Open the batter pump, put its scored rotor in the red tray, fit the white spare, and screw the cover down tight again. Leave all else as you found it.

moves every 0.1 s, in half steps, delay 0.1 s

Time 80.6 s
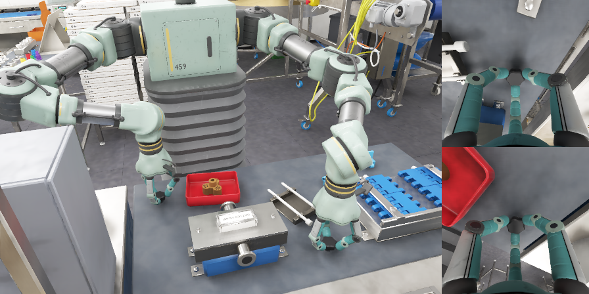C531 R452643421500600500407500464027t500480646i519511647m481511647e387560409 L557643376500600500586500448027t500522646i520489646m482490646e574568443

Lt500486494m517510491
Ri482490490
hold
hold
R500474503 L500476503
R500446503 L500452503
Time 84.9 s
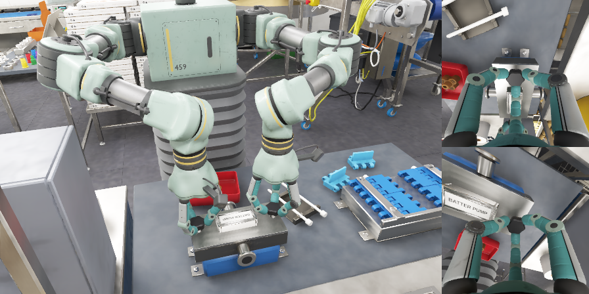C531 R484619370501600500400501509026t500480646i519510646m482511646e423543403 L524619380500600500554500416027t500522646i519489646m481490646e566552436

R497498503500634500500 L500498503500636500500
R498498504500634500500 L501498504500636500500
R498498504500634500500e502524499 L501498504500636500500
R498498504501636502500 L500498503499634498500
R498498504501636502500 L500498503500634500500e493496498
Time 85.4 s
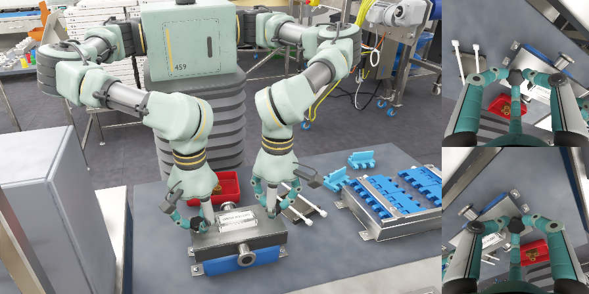C531 R484619370500600500458501591026t500480646i519510646m481511646e422547403 L524619380500600501454501411027t500522646i519489646m481490646e565548436

R499498506500636500500 L500498503500634500500
R499498506500634500500 L500498503500634500500
R499498506500634500500 L500498503498634501500
R499498506502634499500 L500498503498636501500
R501498504502634499500 L500498503500636500500
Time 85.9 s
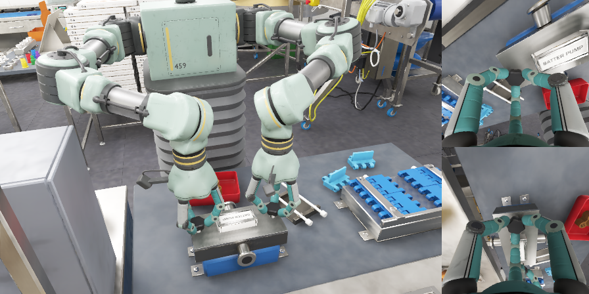C531 R483619370500600499558500581026t500480646i519510646m481511646e421550403 L524619380500600500400500496027t500522646i519489646m482490646e565545436

R501498504500634500500 L500498503500636500500
R501498504500634500500 L500498503500634500500
R501498504500636500500 L500498503500634500500i481513489
R501498504502636499500e504534502 L500498503500634500500
R501498504502628499500 L498498504500628500500
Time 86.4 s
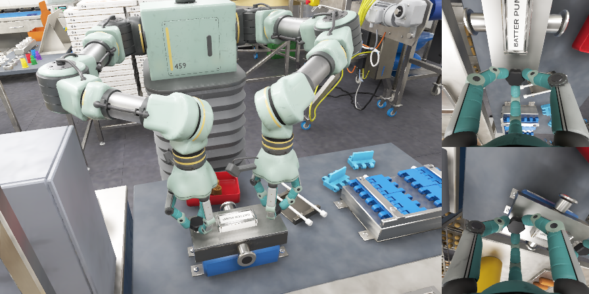C531 R483619370500600500599500490026t500480646i519510646m481511647e421555403 L525619380500600500447500585027t500522646i519489646m482490646e564542436

R503498503500588500500 L498498504500588500500
R503496503 L498496504500544500500
hold
hold
hold
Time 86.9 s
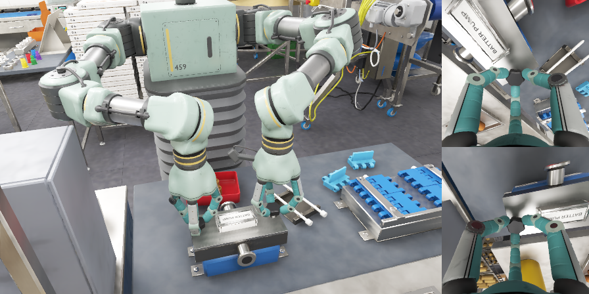C531 R483619370499600500588501452026t500480646i519510646m481511647e421558403 L525619380500600500484500599027t500522645i519489646m482490646e564541436

Rt500509496i489494495m511492495 L498498504500496500500t500492497i490507496m511506496
R501498502499494498500t500499500i499500500m501500500 L498498504500494500500t500501500i499500500m501500500
R501498502499490498500t500499500i501501500m499501500 L498498504500490500500t500502500i501499500m499499500
R500498503500484500500t500498500i502502500m498502500 L500498503501484502500t500503500i502499500m498499500
R500498503500472500500t500497500i503502500m497502500 L500498503501472502500t500503500i503499500m497499500
R500498503500456500500t500494500i505503500m496503500 L500498503500456500500t500502500
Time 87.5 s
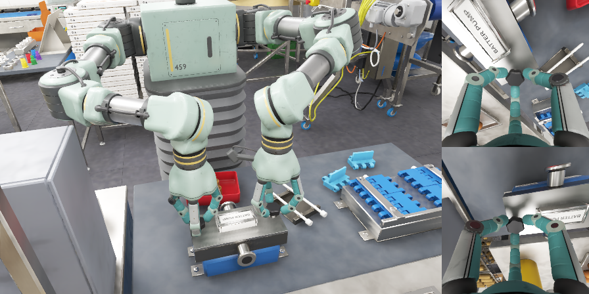C531 R483619370500600500591500459031t500477647i521512646m479512647e421557403 L524619380500600500477500597032t500524646i521488646m479488647e564541436

R500496503500422500500i503502500 L500498503500422500500i502499500
R500496503500390500500 L500498503500390500500t500501501i502499500m498499500
R498496501500368500500 L500496503500368500500t500502501i501499500
R500498503500362500500 L500498503500362500500i501499500m498499500
R500498503500360500500 L500498503500360500500
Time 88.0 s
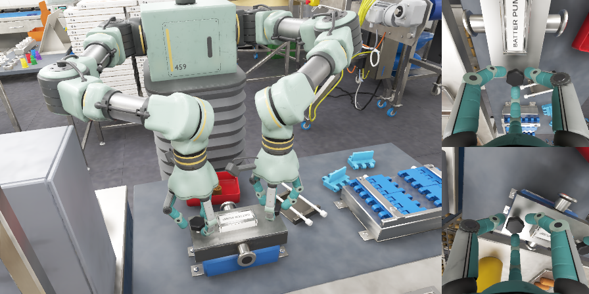C531 R484619370500600500595500531041t500471647i524514646m475514647e421553403 L524619380500600500418500557038t500527647i524487647m476487647e564543436

R500498503500360500500 L500498503500360500500t500501500
R498496501500360500500 L500496503500358500500e497520497
R498496504500360500500 L500496503500358500500
R498496504500358500500 L501498504500358500500
R500498503500358500500 L500496503499360498500
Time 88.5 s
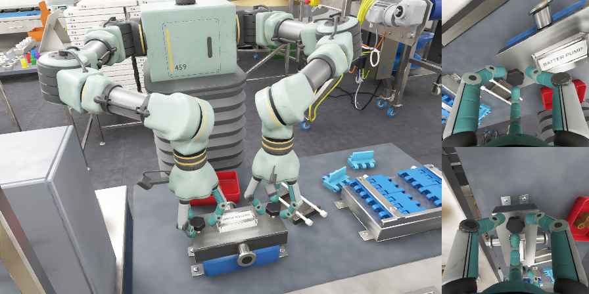C531 R484619370500600500516500599041t500471647i524514646m475514647e422548403 L524619380500600500412500452040t500528647i524486647m475486647e565546436

R498496501500360500500 L500498503499360498500
R500496503500360500500 L498498504500360500500e497528497
R498496504500360500500 L500498503500360500500
R500498503500358500500 L500496503500360500500
R500498503500358500500 L500498503500358500500
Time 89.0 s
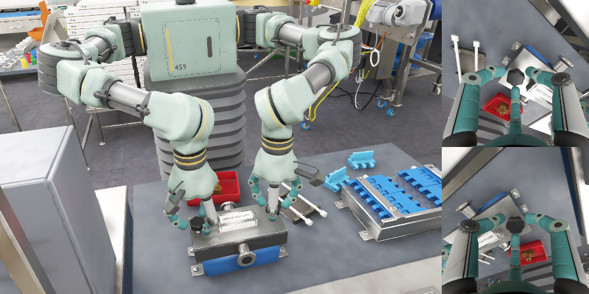C531 R484619370500600500419500559041t500471647i524514646m475514647e423544403 L524619380500600500502500400040t500528647i524486647m475486647e566551436

R500498503500360500500 L500498503500358500500
R500496503500360500500 L500498503500360500500
R498498504500360500500 L500498503500360500500
R498498504500358500500 L498498504500360500500
R497498503500358500500 L498498504500358500500
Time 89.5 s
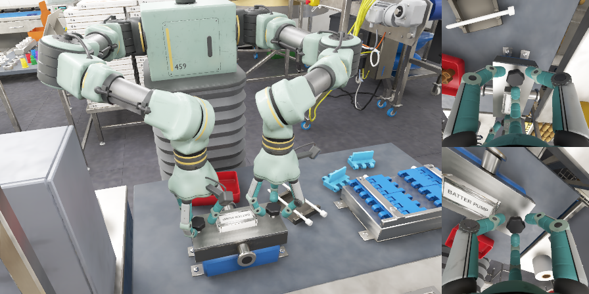C531 R484619370500600500411500455041t500471647i524514646m475514647e423541403 L525619380500600500590500457040t500528647i524486647m475486647e567556437

R498496501500360500500 L497496503500360500500
R498496501500360500500 L500498503500360500500e490536498
R500496503500360500500 L500496503500360500500
R500498503500368500500 L500498503500366500500
R500498503500408500500 L498496501500408500500
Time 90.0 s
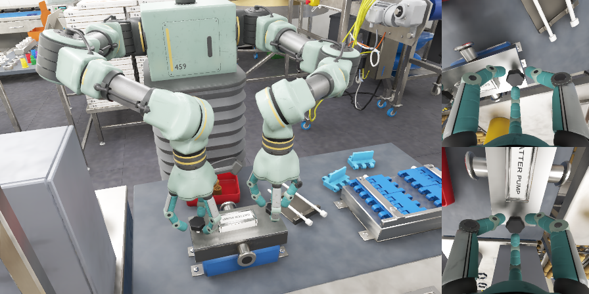C531 R484619370500600500499500400041t500471647i524514646m475514647e424539403 L525619380500600500579500561040t500528647i524486647m475486647e566562437

R500498503500454500500
L500498503500488500500
hold
hold
hold
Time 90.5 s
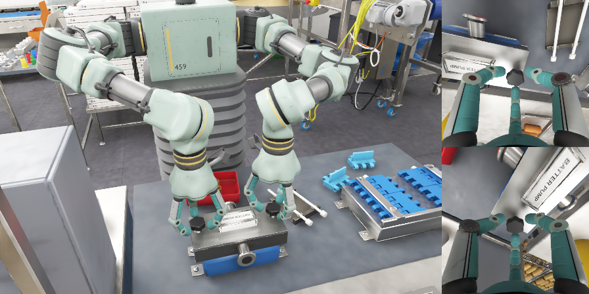C531 R484619370500600500529500404041t500471647i524514646m475514647e424539403 L525619380500600500558500582040t500528647i524486647m475486647e566563437

hold
R498496504
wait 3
R498498504500502500500t500505499i497498500m505498499 L498498504499502498500t500496500i496502500m504502500
R498498504500504500500t500506499i491495500m505497499 L498498504499506498500t500490500i491505500m505503500
R497498503500510500500t500505500i496498500m505497500 L498498504500510500500t500495500i496502500m505503500
R498498501500514500500t500504500i496498500m504498500 L500496503500514500500t500495500i495502500m505503500
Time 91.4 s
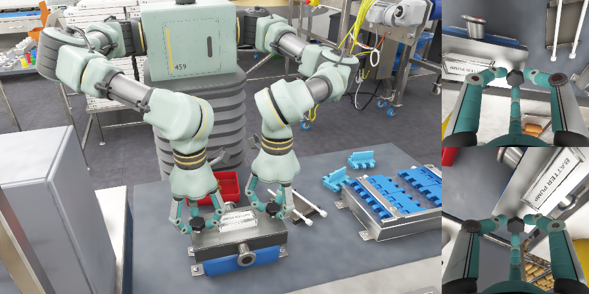C531 R484619370500600500527500404031t500477646i520511647m479512647e424539403 L524619380500600500560500580030t500522647i520489647m479488647e566563437

R498498501500526500500t500504501i500500499m499500500 L500496503500526500500t500496498i496502498m505502498
R500498503500542500500t500501500i497499499m502499499 L498496501500542500500t500490496i488508494m512506494
R500498503500578500500t500506497i489495495m510494495 L498498501500578500500t500487494i483511491m517509491
R498498501500610500500t500513494i481490491m518489491 L498496501500610500500i484511492
R497496503500632500500t500517492i477489488m522487488 L500496503500632500500i485510492m516508492
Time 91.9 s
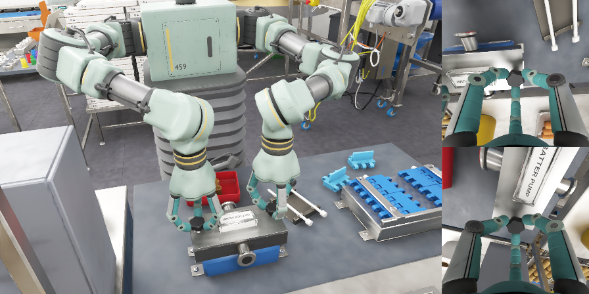C531 R484619370500600500482500402027t500479646i519510646m481512646e424540403 L524619380500600500589500546026t500521646i518489646m480490646e566560437

R498496504500640500500t500511495i484493493m514491493e500522497 L500496503500640500500
R498496504500642500500 L500496503500642500500
R498496504500642500500t500512494i481493491m515489492 L497496503500640500500
R498496504500640500500t500514493i479491489m517488490 L497494503500640500500t500486494i483511491m518508491
R498496504500640500500t500516492i477490488m519487489 L498494504500640500500t500488495i485510492m516507493
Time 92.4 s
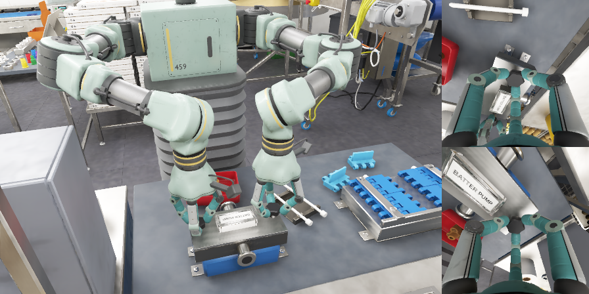C531 R484619370500600500404500471026t500479646i519509646m482511646e423543403 L525619380500600500582500442026t500521646i518489646m481490646e566554436

R498496504500640500500 L498494504500642500500t500487494i484511491m517508492
R498496504500642500500t500513494i480492490m516489491 L498494504500642500500t500488495i485510492m516507493
R498496504500642500500t500515493i479491489m518488490 L498494504500642500500
R498496507500642500500t500516492i478491488m519487489 L498494504500640500500t500486494i483511491m518508491
R499494506500640500500 L498494504500640500500t500484493i481513489m520510490
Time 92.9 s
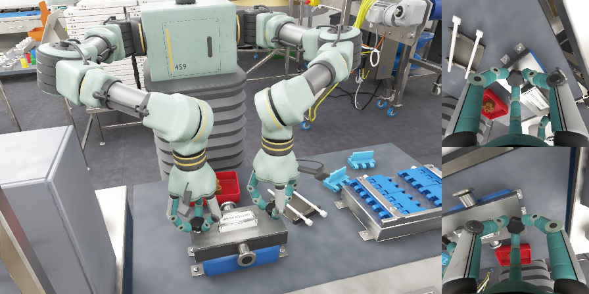C531 R484619370500600500431500572026t500479646i519509646m481511646e422546403 L525619379500600500485500401026t500521646i518490646m481489646e566549436

R499494506500640500500 L498494504500640500500t500482491i479514487m522511488
R499494506500642500500 L499494506500642500500m521511488
R499494506500642500500 L499494506500642500500t500483492e492494496
R499494506500642500500 L499494506500640500500
R499494506500640500500 L499494506500640500500
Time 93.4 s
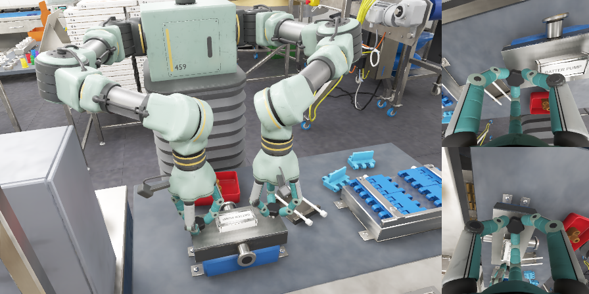C531 R483619370500600500533500594026t500479646i519509646m481511646e421549403 L524619379500600500405500468026t500520646i519490646m481489646e565546436

R499494506500640500500 L499494506500640500500
R499494506500640500500 L501494504500642500500
R500494503500642500500t500514493i480492490m518489490 L501494504500642500500
R500494503500642500500t500513494i482493492m516490492 L501494504500642500500
R500494503500642500500t500511495i485494493m514491493 L500494503500640500500
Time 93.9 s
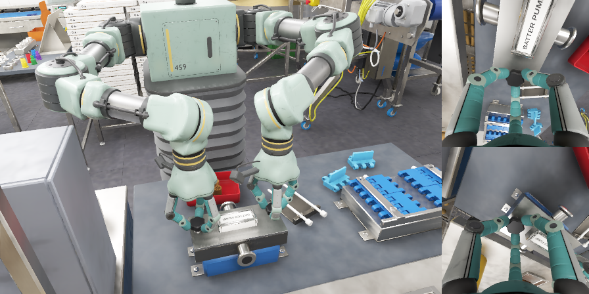C531 R483619370500600500599500514026t500479646i519510646m481511646e420554403 L524619380500600500429500570026t500520646i519490646m481489646e565542436

R500494503500632500500i484494493 L500494503500632500500
R500494503500592500500 L500494503500592500500
R500494503500546500500
Lt500485494i482512490m518509491
L500494503499502498500t500488495i485510492m515507493
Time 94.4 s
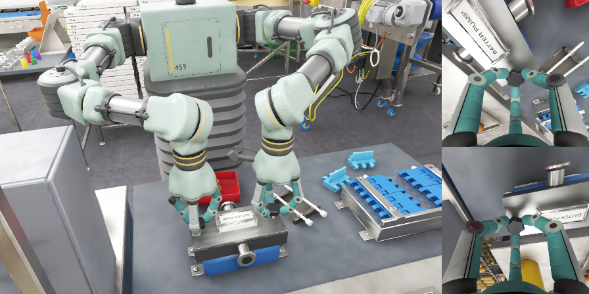C531 R483619370500600500588500453027t500479646i519510646m481511646e420557403 L524620380500600500483500599026t500521646i519490646m481489646e564541436

hold
hold
L500494503500500500500
hold
hold
R500492503
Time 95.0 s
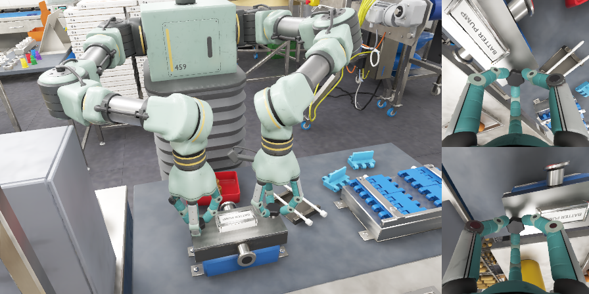C531 R483619370500600500588500453027t500479646i519510646m481511646e420557403 L524619380500600500484500599026t500521647i519490646m481489647e564541436

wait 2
R500492503500498500500t500506498i492497497m507495497 L500494503500498500500t500494498i492505497m508504497
R500492503500494500500t500501500i499500500m501500500 L500494503500496500500t500499500i499500500m501500500
R500492503500490500500t500499500i501501500m499501500 L500494503500490500500t500501500i501499500m499499500
R500494503498486501500t500498500i502501500m498501500 L500496503500486500500t500502499i502499499m498499499
R498496504498474501500t500497499i503502499m497502499 L500496503500474500500t500503499i503498499m497498499
R498498504500458500500t500496499i504503499m496502499 L499498506500458500500t500506500i505497500m495497500
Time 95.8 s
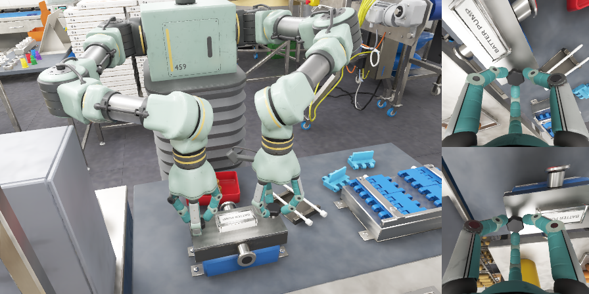C531 R484618370500600500592500461033t500476646i521511647m478512647e421556403 L524619379500600500475500597032t500524647i521489646m479488646e563541436

R497498503500422500500t500496500m497502500 L499498506500422500500t500505500i504497500m497498500
R498498501500390500500i502502500 L501500504500390500500t500503500i502498500m498499500
R500498503500368500500 L500498503500368500500
R501498504500362500500 L500498503499360498500e497520497
R500498503500360500500 L498498504499360498500
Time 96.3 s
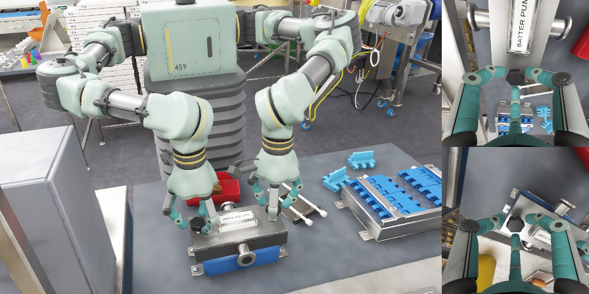C531 R484619370500600500591500541040t500472646i524514646m476514646e421552403 L524619380500600500412500547041t500529647i525486646m475486646e564543436

R500496503500360500500 L498498504500360500500
R498496504500360500500 L500496503498360501500
R498496504500358500500 L500496503500358500500
R498498504500358500500 L500498503500358500500
R498496501500360500500 L500498503500358500500
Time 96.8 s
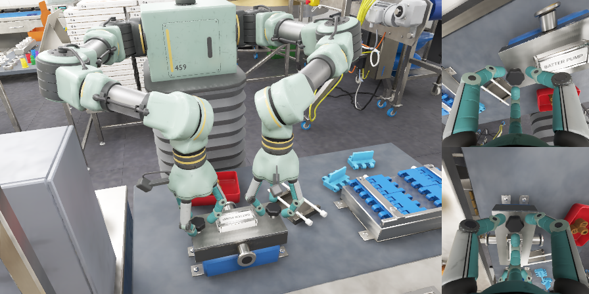C531 R483619370500600500505500600040t500472646i524514646m476514646e422547403 L524619380500600500418500443041t500529647i525486646m475486646e565546436

R498498501500360500500 L500498503499360498500e499526498
R500498503500360500500 L500498503499360498500
R500496503499358498500 L500498503500360500500
R500496503500358500500 L500498503500358500500
R498498504500360500500 L500498503500358500500
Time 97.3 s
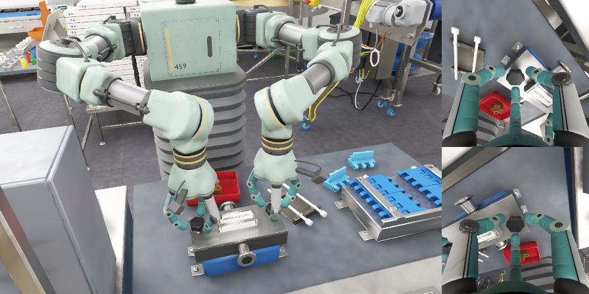C531 R483619370500600500413500550040t500472646i524514646m476514646e422544403 L524619380500600500513500401041t500529647i525486646m475486646e566551436

R500498503500360500500 L498496504499360498500
R500498503500360500500 L498498504500360500500
R500496503500358500500 L498496504500360500500
R500496503500360500500 L500498503500358500500
R497496503500360500500 L500498503499360498500
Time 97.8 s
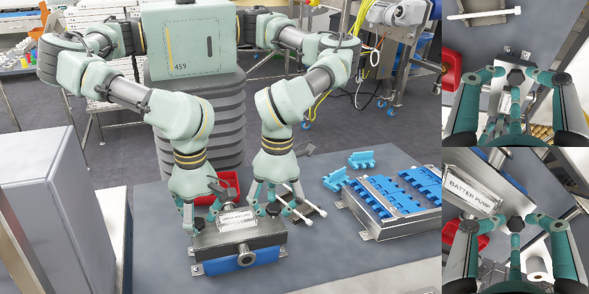C531 R484619370500600500416500445040t500472646i524514646m476514646e424541403 L524619380500600501594500467041t500529647i525486646m475486646e566555436

R498498504500360500500 L500498503499360498500
R497498503500358500500 L500496503500360500500
R500498503502358499500 L500496503498360501500e490538498
R500498503500368500500 L498498501500368500500
R500498503500408500500 L498498504500408500500
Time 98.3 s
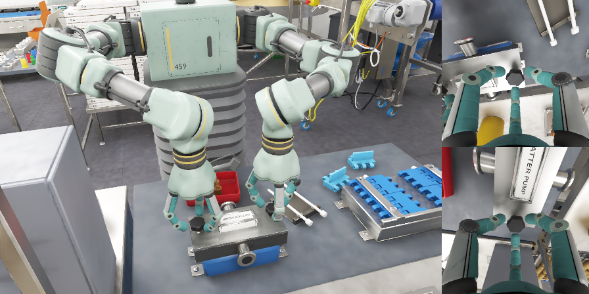C531 R483619370500600500510500400040t500472646i524514646m476514646e424539403 L524619380500600500573500568041t500529647i525486646m475486646e566562437

L500498503500454500500
R500496503500488500500
hold
hold
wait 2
R497500503
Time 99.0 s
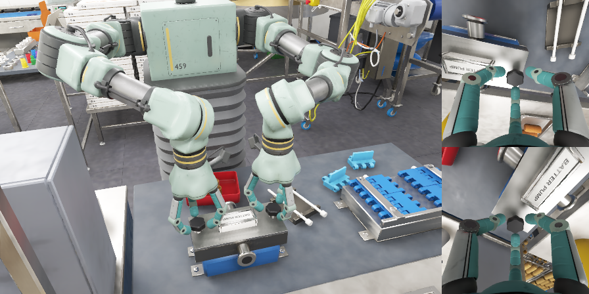C531 R484619370500600500529500404040t500472646i524514646m476514646e424539403 L524619380500600500558500581041t500529647i525486646m475486646e566563437

hold
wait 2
R500498503500502500500t500504500i497498500m503498500 L498496501499502498500t500496500i497502500m503502500
R500498503500504500500t500508500i494496500m507496500 L497496503499504498500t500491500i493504500m507504500
R501498504500510500500t500504498i495497498m506497498 L497496503500510500500t500495498i494503498m506503498
R498498504500514500500t500502500i499499500m502499500 L500498503500516500500t500498500i498501500m502501500
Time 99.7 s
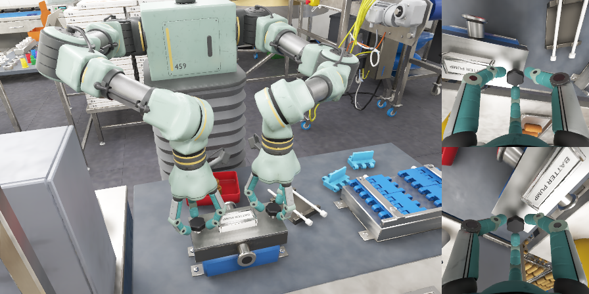C531 R483619370500600500527500404031t500477647i521512646m479512647e424539403 L524619380501600500559500581032t500523647i521488647m479488647e566563437

R498498504500526500500t500503499i497498499m504498499 L500498503500526500500t500498499i498501499m502501499
R498496504500542500500t500510497i488494496m512493495 L500496503500542500500t500491497i490506496m511506496
R500496503500578500500t500516493i480490490m519488489e500516500 L500498503500576500500t500485494i483511491m518510491
R500496503500610500500t500516492i478489488m520486488 L500496503500610500500t500485494i483511491m519510491
R500496503500632500500t500515493 L500496503500632500500m519509491
